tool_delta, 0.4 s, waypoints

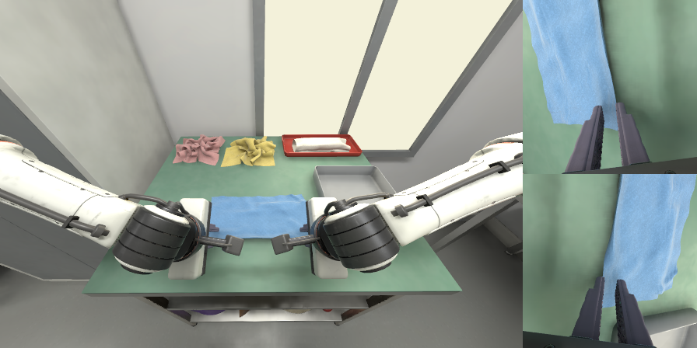R 114 420 220, 1 89 46, 0 -46 89, 16. L -124 421 220, 0 88 47, 0 47 -88, 18. Base. Head 0 43. Camera 456, 0 68 73, 100 0 0

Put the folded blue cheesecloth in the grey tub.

R501514460515500500503 L502485461485499500500 B500500500
